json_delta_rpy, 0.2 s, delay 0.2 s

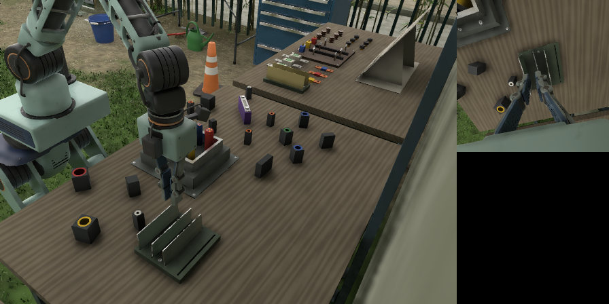R 573 -105 137, 0 1 -100, 100 -5 0, 14. Base. Camera 936 -522 660, -39 70 -60, 86 52 5

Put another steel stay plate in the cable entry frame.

{"arm": {"position": {"x": 0.8, "y": -1.7, "z": -11.1}}}
